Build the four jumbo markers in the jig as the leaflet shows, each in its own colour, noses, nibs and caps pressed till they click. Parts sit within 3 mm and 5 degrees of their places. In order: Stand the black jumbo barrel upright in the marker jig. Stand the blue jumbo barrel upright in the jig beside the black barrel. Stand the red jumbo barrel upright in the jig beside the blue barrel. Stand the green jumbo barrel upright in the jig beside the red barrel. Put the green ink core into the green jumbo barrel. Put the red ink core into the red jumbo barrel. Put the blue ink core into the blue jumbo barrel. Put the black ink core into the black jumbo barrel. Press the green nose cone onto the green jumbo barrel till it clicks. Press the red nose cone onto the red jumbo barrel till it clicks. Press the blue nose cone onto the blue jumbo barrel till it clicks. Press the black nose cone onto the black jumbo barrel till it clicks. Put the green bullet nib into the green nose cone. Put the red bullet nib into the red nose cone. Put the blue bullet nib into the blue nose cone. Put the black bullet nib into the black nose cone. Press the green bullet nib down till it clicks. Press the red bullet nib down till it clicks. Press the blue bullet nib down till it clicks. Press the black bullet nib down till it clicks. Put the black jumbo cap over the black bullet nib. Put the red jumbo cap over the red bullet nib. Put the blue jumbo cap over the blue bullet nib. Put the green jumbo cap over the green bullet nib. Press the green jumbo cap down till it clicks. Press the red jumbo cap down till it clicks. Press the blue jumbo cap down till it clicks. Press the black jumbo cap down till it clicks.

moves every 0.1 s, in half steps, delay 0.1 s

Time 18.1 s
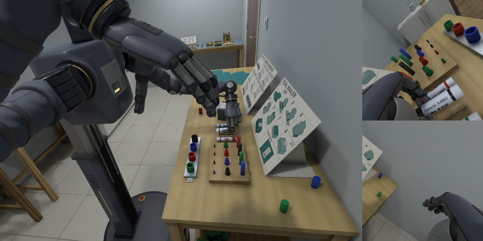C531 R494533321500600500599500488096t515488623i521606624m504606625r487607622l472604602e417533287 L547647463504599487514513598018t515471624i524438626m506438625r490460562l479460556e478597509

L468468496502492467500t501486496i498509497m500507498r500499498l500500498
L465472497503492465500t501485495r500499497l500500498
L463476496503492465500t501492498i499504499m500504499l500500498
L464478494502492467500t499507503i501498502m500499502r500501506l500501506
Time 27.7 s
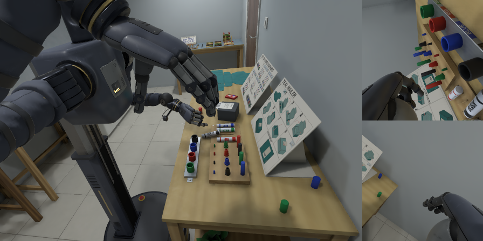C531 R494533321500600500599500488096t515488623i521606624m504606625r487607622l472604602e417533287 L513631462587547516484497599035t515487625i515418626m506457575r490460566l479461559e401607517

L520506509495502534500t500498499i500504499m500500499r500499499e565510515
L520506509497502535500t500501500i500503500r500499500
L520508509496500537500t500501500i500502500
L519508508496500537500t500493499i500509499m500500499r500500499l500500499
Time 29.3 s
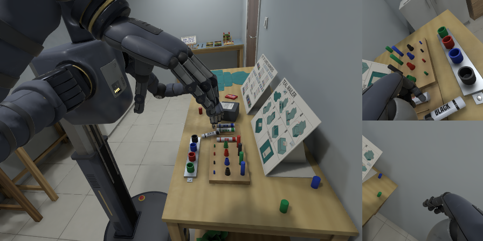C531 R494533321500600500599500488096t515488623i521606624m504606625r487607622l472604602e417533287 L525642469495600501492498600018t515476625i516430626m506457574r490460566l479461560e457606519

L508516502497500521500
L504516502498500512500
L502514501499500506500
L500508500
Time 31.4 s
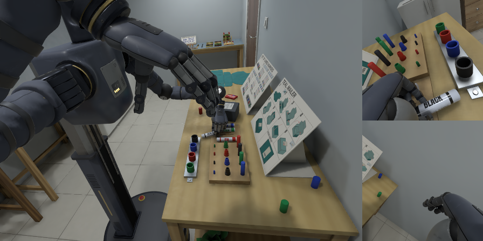C531 R494533321500600500599500488096t515488623i521606624m504606625r487607622l472604602e417533287 L526656469477597499493500600008t515470624i515437626m506457574r490460566l478461559e463605513

L500488500m500500497r500500497
L500474500t501483495i502517494m500500497r500500497l501500497
L500458500i502517494m500500497
L500446500m500500497r500500497
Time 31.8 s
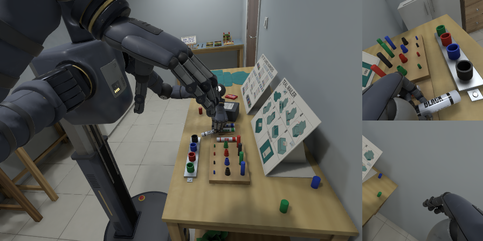C531 R494533321500600500599500488096t515488623i521606624m504606625r487607622l472604602e417533287 L526652469477597499493500600007t515469624i515438625m506456570r490460562l479461556e463605513

L496452500503496495500m500500497r500500497l500500498
L492464498508492489500
L489472496512488482500t502483495m500500497r500499497l500500498
L486476492515484476500
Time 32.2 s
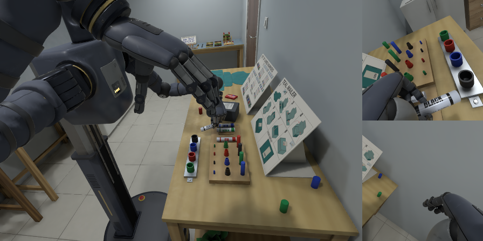C531 R494533321500600500599500488096t515488623i521606624m504606625r487607622l472604602e417533287 L526643469484599502489496599007t515469624i516438625m506456567r490460559l479461554e462604517

L484480491516482475500m500500497l500499498
L481482492516482475500e457512508
L480484491519482474500m500499498r500499499
L479486489519482474500
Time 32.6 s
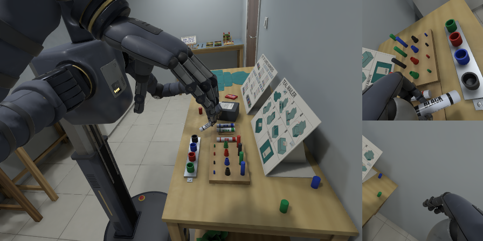C531 R494533321500600500599500488096t515488623i521606624m504606625r487607622l472604602e417533287 L523639468500599512475488596007t515469624i516437625m506456564r490459557l479460552e452606520

L479486489519482474500r500499499l500499499
L478488490519482474500
L476488489517482473500
L477490488517482473500r499498499l500499500
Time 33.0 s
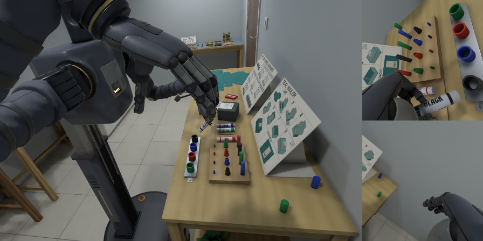C531 R494533321500600500599500488096t515488623i521606624m504606625r487607622l472604602e417533287 L519635466517594528459481589008t515469624i516437625m506455563r490458556l478459551e444609520

L477492488519482474500
L478492490519482474500
L478492490517482473500
L478494490519482474500
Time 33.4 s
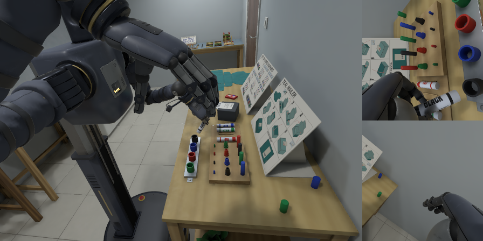C531 R494533321500600500599500488096t515488623i521606624m504606625r487607622l472604602e417533287 L514633464532583546441480578008t515469624i516437625m506455563r490457556l478458551e436612517

L477494488519482474500
L477496488519482474500
L478496490519480474500
L478496490520480472500
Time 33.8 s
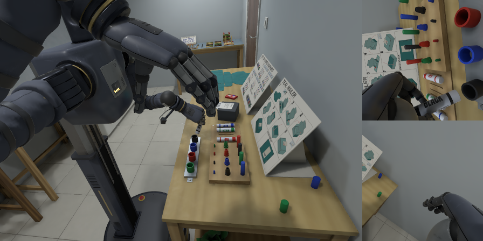C531 R494533321500600500599500488096t515488623i521606624m504606625r487607622l472604602e417533287 L510631462539571559429482568008t515469624i516437625m506455563r490457556l478458551e429615510

L479498489520482472500
L479500489519482474500
L478500490519482474500
L478500490517484473500
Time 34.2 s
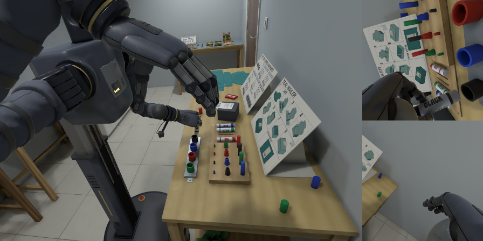C531 R494533321500600500599500488096t515488623i521606624m504606625r487607622l472604602e417533287 L504630460541551576416490553008t515469624i516437625m506455563r490457556l478458551e423618502

L481502489514486478500
L482504490511488483500
L486506492508492489500
L489508496506496494500
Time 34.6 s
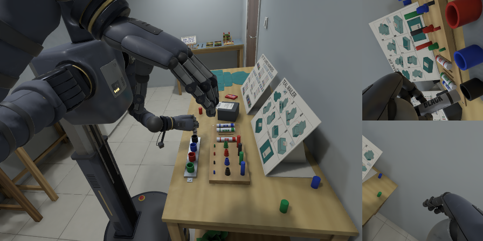C531 R494533321500600500599500488096t515488623i521606624m504606625r487607622l472604602e417533287 L500630457540536584410499543008t515469624i516437625m506455563r490457556l478458551e419619496

L494506499
hold
hold
L500500500
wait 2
L500500500498500499500
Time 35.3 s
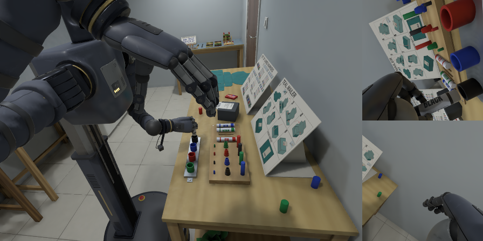C531 R494533321500600500599500488096t515488623i521606624m504606625r487607622l472604602e417533287 L499631457540534585409500542008t515469624i516437625m506455563r490457556l478458551e419619495

L499502502
L499506502498500499500
L500508500
L500510500
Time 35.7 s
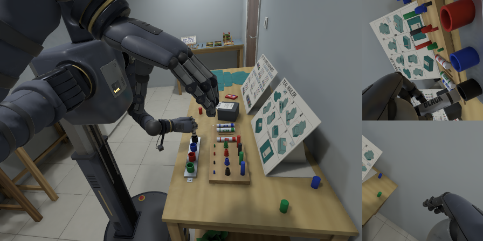C531 R494533321500600500599500488096t515488623i521606624m504606625r487607622l472604602e417533287 L498632457540535585409501542008t515469624i516437625m506455563r490457556l478458551e418619496

L500510500
L499510502
L499510502
L500510500
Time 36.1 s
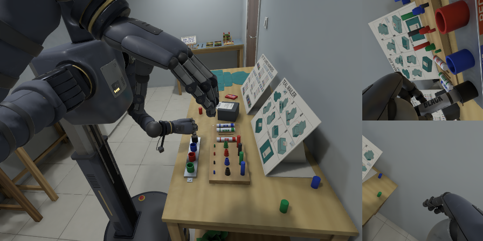C531 R494533321500600500599500488096t515488623i521606624m504606625r487607622l472604602e417533287 L498634457540535585409501542008t515469624i516437625m506455563r490457556l478458551e418619496

L500510500
L500508500
L500510500
L500510500
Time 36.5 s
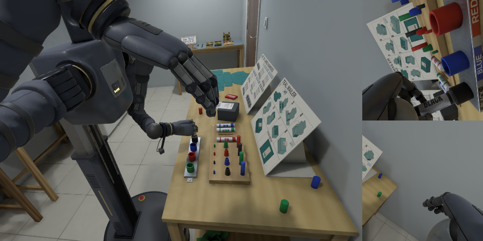C531 R494533321500600500599500488096t515488623i521606624m504606625r487607622l472604602e417533287 L498636457540535585409501542008t515469624i516437625m506455563r490457556l478458551e418619496

L500510500
L500510500
L500510500
L500510500
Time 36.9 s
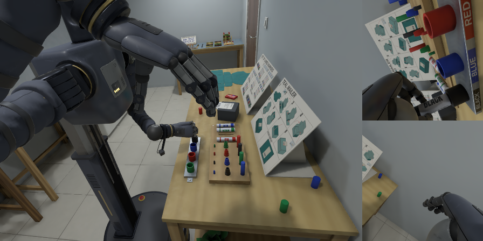C531 R494533321500600500599500488096t515488623i521606624m504606625r487607622l472604602e417533287 L498638457540535585409501542008t515469624i516437625m506455563r490457556l478458551e418619496

L499510502
L499510502t501491498i501509498
L500510500t499500500i500501500
L500506500t500501500i500499500
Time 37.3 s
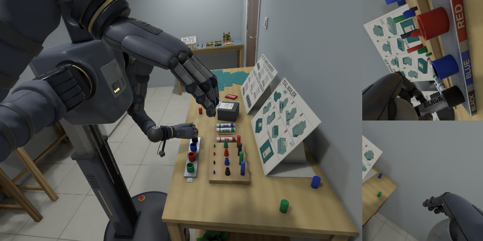C531 R494533321500600500599500488096t515488623i521606624m504606625r487607622l472604602e417533287 L498641457540535585409501542008t515469624i516437625m506455563r490457556l478458551e418619496

L500502500t500503500i500498500
Lt500503500i500496500
Lt500505500i500494500m500500502r500501502l500501501
Lm500501505r501504504l501503503
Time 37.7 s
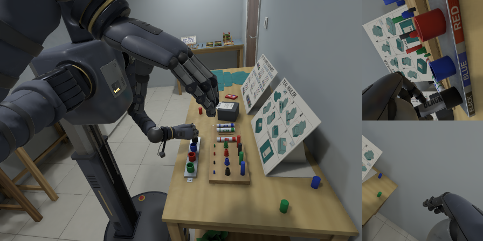C531 R494533321500600500599500488096t515488623i521606624m504606625r487607622l472604602e417533287 L498642457540535585409501542012t515472624i515435626m506455563r490457556l478458551e418619496

Li500498500m500500506r500501505l501502506
L500490500m500500506r500503505l501501504
L500478500m500500506r500500506l500500503
L500456500m500501504l500500502
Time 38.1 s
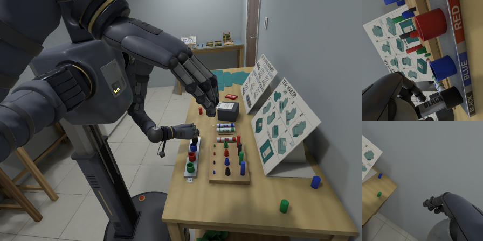C531 R494533321500600500599500488096t515488623i521606624m504606625r487607622l472604602e417533287 L498641457540535585409501542018t515476624i515430626m506456569r490459561l478460556e418619496

L500436500m500501503r500499503
L504426502m500500502r500500502l500500502
L508424507e515502494
L517436511
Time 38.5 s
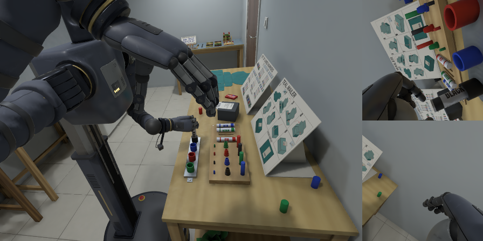C531 R494533321500600500599500488096t515488623i521606624m504606625r487607622l472604602e417533287 L499628457540535585409501542018t515476624i515430626m506457573r490460565l478460558e418619495

L525452513l501500501
L521470511
L513482509
L507492504
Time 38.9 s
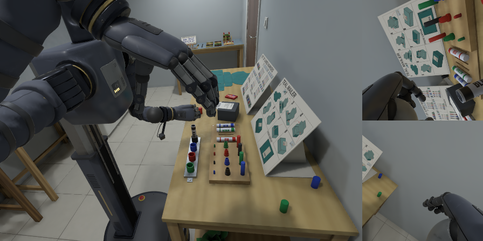C531 R494533321500600500599500488096t515488623i521606624m504606625r487607622l472604602e417533287 L503617460540535585409501542018t515476624i515430626m507456574r490460566l479460559e422619495

L502496501
hold
hold
hold
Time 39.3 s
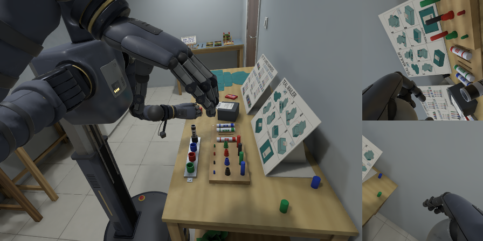C531 R494533321500600500599500488096t515488623i521606624m504606625r487607622l472604602e417533287 L504616460540535585409501542018t515476624i515430626m507456574r490460566l479460559e423619495

Lt500503501i500495501m499500504
Lt500513502i501484502m499499519
Lt500526501i503473500m498480540
Lt501531498i506471498m498446546
Lt501524497i506479497m500445532
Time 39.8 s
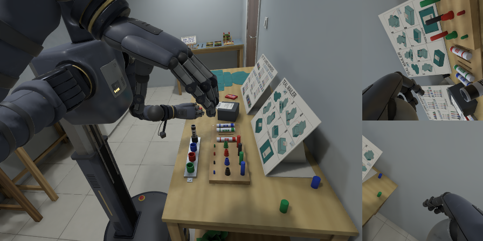C531 R494533321500600500599500488096t515488623i521606624m504606625r487607622l472604602e417533287 L504616460540535585409501542049t514494627i517410627m505449604r490460566l479460559e423619495

Li506489498m502456512
Lm502480500
hold
hold
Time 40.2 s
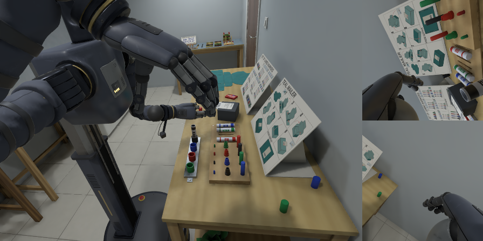C531 R494533321500600500599500488096t515488623i521606624m504606625r487607622l472604602e417533287 L504616460540535585409501542096t515511623i524395624m506396626r490460566l479460559e423619495

hold
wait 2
L511502506t500493501i500506501m500504500
L521506511498504504500t500484501i500515501m500512500
L531508519493510510500i500515501m500512500
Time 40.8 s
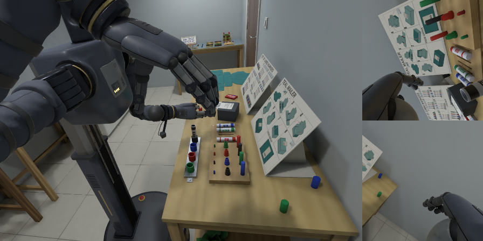C531 R494533321500600500599500488096t515488623i521606624m504606625r487607622l472604602e417533287 L505616461540535585409501542096t515511623i524396625m506395625r490460566l479460559e423619495

L536508522489518517500t500488500i500512500m500512500
L536508522487522520500t500488500i500512500m500512500
L534508521486524522500t499485500i500512500m500512500
L534508521486524522500t500486500i500512500m500512500
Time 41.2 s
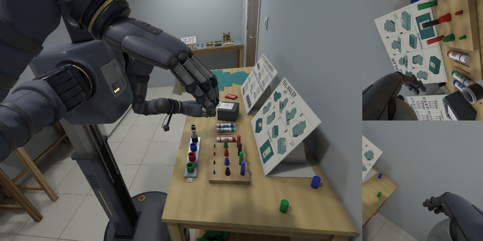C531 R494533321500600500599500488096t515488623i521606624m504606625r487607622l472604602e417533287 L511618464544544578414495551070t515495624i524411625m506408625r490460566l479460559e426618502

L535508519484526521500t500489500i500512500m500512500
L535510519483526523500t500491500i500511500m500512500
L534512521485524524500t500498500i500506500m500511500
L534512521485524524500t500498500i500504500m500505500
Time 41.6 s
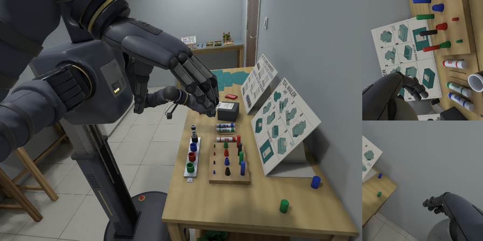C531 R494533321500600500599500488096t515488623i521606624m504606625r487607622l472604602e416533287 L520621469549562561429488569036t515478625i524429626m506425625r490460566l479460559e432614513

L534512521485526524500m501500500e540462560
L534512521485526524500t500493499i499505499m500501499r500500499l500500499
L534514521483524523500t500499500i500501500m500501500r499500500l500501500
L533516518483524523500t500493498i499503499m500505499r500500499l500500499
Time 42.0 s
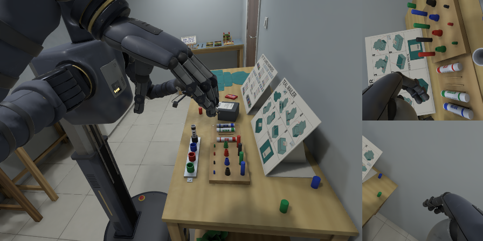C531 R494533321500600500599500488096t515488623i521606624m504606625r487607622l472604602e416533287 L528624473547576545446485583029t515476624i524433625m506430625r490460566l479460559e441606526

L533516518485526524500t500501500i500498500m500501500r500500501l500500501
L535516519485526524500
L535516519483524523500m500499501
L533518518483524523500
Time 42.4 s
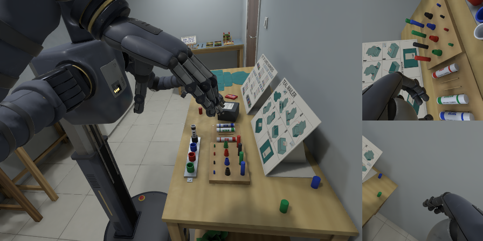C531 R494533321500600500599500488096t515488623i521606624m504606625r487607622l472604602e416533287 L534627477541586529463487592023t515472624i523434625m506433625r490460566l479461559e449598534

L532520517485526524500
L532522517485526524500
L532524517485524524500
L530526516485524524500
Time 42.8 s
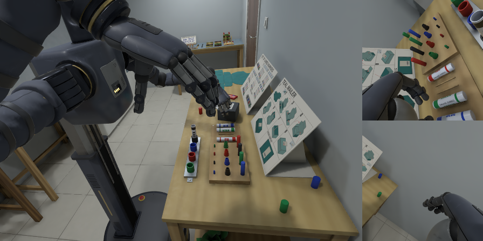C531 R494533321500600500599500488096t515488623i521606624m504606625r487607622l472604602e416533287 L542633481527596509485495599027t515474624i524433625m506432626r490460567l479461560e459594534

L531528514486524522500
L528530515486524522500
L525532513486524522500
L519534511489520517500
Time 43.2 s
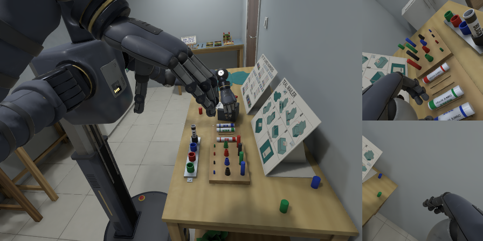C531 R494533321500600500599500488096t515488623i521606624m504606625r487607622l472604602e417533287 L548639484510599494504506600027t515474624i524433625m506432626r490460567l479461560e472592526

L514538508492514514500
L508532507495508509500
L503520504
L499510502
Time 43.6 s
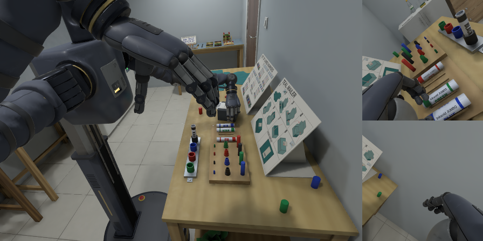C531 R494533321500600500599500488096t515488623i521606624m504606625r487607622l472604602e416533287 L551646485498599486514514598027t515474624i524433625m506432626r490460567l479461560e483588516

L499504502
hold
hold
hold
L500508500
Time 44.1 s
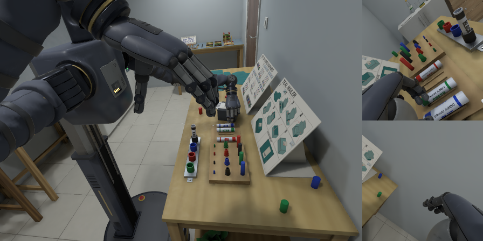C531 R494533321500600500599500488096t515488623i521606624m504606625r487607622l472604602e417533287 L551648485498599486515514598027t515474624i524433625m506432626r490460567l479461560e484588515

L500518500
L500530500
L502536501
L502530501
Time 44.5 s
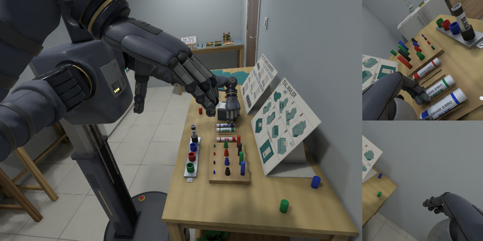C531 R494533321500600500599500488096t515488623i521606624m504606625r487607622l472604602e417533287 L551652485498599486515514598027t515474624i524433625m506432626r490460567l479461560e485588513

L500520500t500497500i500503500m500505499
L498512499t500496500i500504500m500505499
Lm500505500
Lt500501500i500504500m500504500
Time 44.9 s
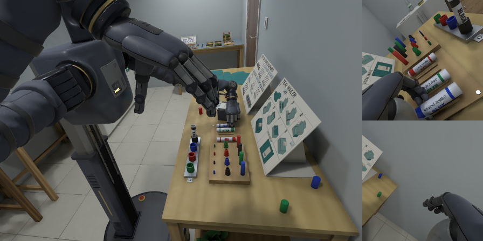C531 R494533321500600500599500488096t515488623i521606624m504606625r487607622l472604602e417533287 L551657485498599486515514598022t515472624i524435625m506436625r490460567l479461560e486588511

L500502500i500504500m500504500
Li500504500m500499500
Lt500496499i500500499m500501499r500500499
Lt500494499i500500499m500502499
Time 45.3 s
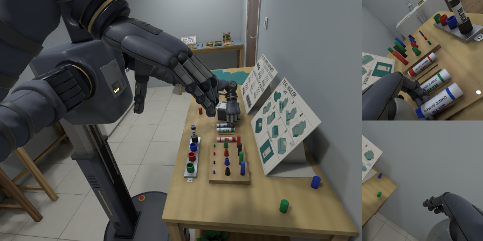C531 R494533321500600500599500488096t515488623i521606624m504606625r487607622l472604602e417533287 L551657485498599486515514598020t515473624i524438625m506438625r490460567l479461560e486588511

Lt500498500i499500500m500501500
L500500500502500501500t500502500i500500501m500500501r500500501
L500498500507500499500t500504500i500499500m500499500r500500501
L501498498510500499500t500503500m500499500
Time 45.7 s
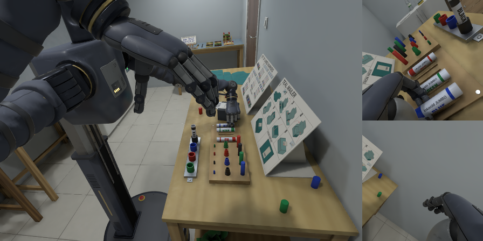C531 R494533321500600500599500488096t515488623i521606624m504606625r487607622l472604602e417533287 L551657485498599487515514598021t515473624i523437626m506437626r490460566l479461560e486588511

L498498499505500498500t500501500i500499500
Lt500498500
L500500500
Lt500496501i500504500m500505500r500500499
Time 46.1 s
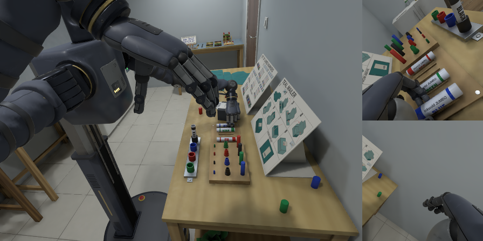C531 R494533321500600500599500488096t515488623i521606624m504606625r487607622l472604602e417533287 L551657485499600491515509599024t515475624i524436626m506436626r490460567l479461560e485589512

Lt500496501i500506500m500506500
Lt500495500
Li500502499m500502498
Lt501488497i499504498m499505497r500499498l500500498
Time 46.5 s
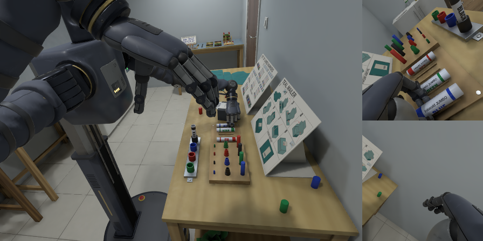C531 R494533321500600500599500488096t515488623i521606624m504606625r487607622l472604602e417533287 L551656485499600491515509598019t515473625i524439626m507439627r490460566l479461560e485589512

Lt502482494i498507497m499508496r500500497
Lt502482494i498508497m499509496l501500497
Lt502482494i499510497m500510496r500500497
Lt501483495r500500497l501499498
